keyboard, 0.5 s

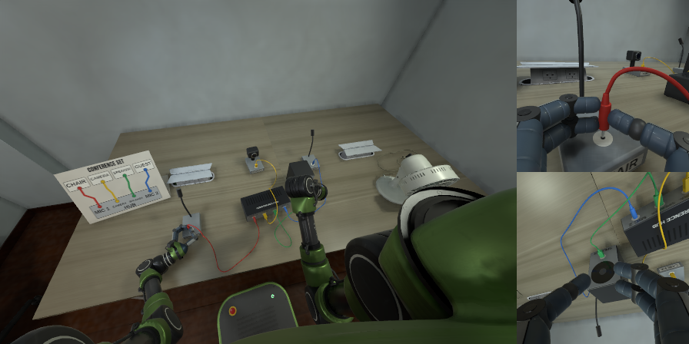R 225 662 406, 9 89 45, -99 4 13, 26, tips 0 -22 145, 12 21 147, -12 21 147. L -346 845 332, 24 0 97, 97 3 -24, 7, tips 0 13 127, 12 -11 130, -12 -10 130. Base. Camera 1662, 0 78 63, 100 0 0

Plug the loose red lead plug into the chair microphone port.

L> f7 w1 x7
